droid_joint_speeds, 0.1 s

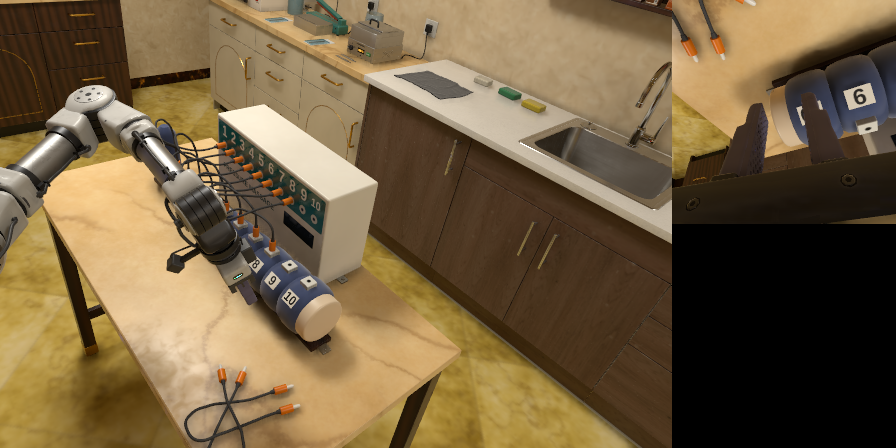R joints -41 103 84 131 -83 -82 -83, 635 -178 1008, 35 -9 -93, 19 98 -2, 29. Torso joints 670. Base. Camera 267 -742 1687, 58 56 -59, 75 -64 13

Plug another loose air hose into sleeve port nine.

[0.69, -0.14, 0.61, -0.03, 0.89, 0.07, -0.59, 0.73, -0.001, 0.000, 0.000, 0.00]
